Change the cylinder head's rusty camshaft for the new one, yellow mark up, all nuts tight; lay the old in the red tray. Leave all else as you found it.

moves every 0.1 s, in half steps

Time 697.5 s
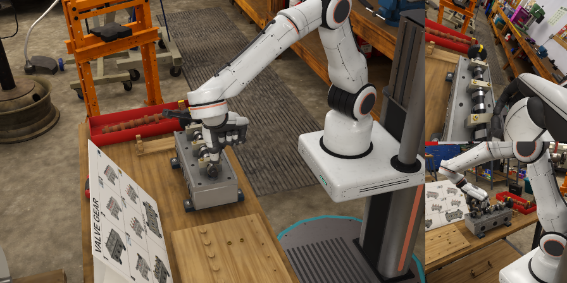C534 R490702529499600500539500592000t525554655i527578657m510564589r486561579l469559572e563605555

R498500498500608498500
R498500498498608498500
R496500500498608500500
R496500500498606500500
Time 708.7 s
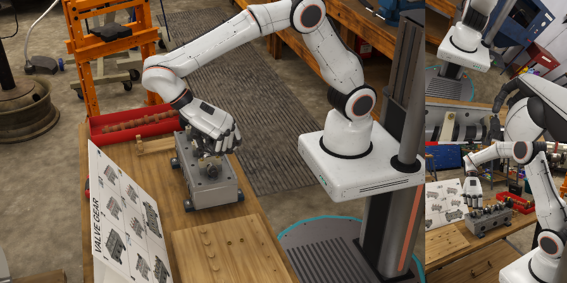C534 R488699527500600499598500478001t524550656i530582657m510563591r485560580l468558573e549610563

R506458484500468500500t500499499i496503499m499498512r501497508l501498507
R508472468502438500500m499499510r500499505l501499504
R510492454502412500500m499500507r500500503l501500503
R510502446502402500500i498500500m500500504r500500503l501500502
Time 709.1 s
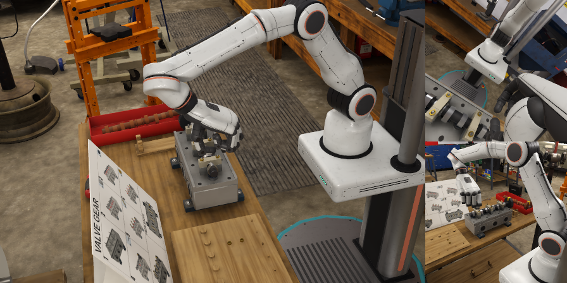C534 R490694519499600498596501529002t524549655i527584657m509561603r486558587l469556579e549612556

R510502446502400500500m500500503l501500502
R512502446504398500500r500500503l500500502
R512502448504400500500r500500503l500500502
R510504450502398500500r500500503l500500502
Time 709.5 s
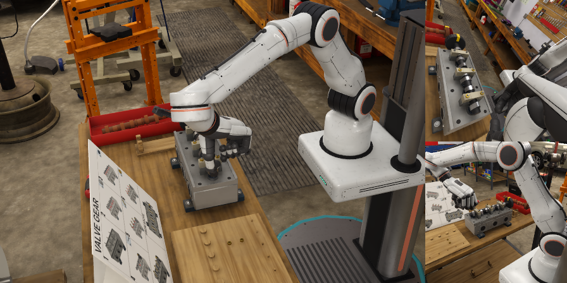C534 R492695508500600499549500587002t524549655i525584657m509561605r486557591l469556582e554613546

R508506454500400500500i500499500r500500503l501500503
R508514460500402502500
R506524466500404502500
R506530470500410502500r500500501
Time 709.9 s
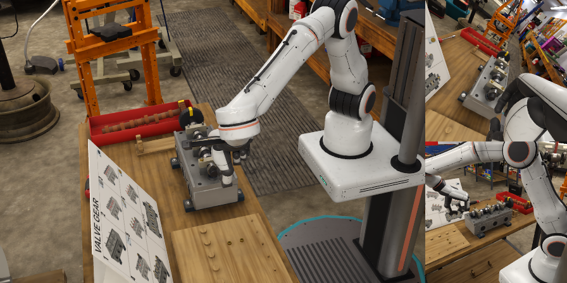C534 R493699499501600500477500597002t524549655i525584657m509561605r486557593l470556584e565608545

R506534474498414502500
R504534476498414502500
R504532476498416502500
R504532476498418502500
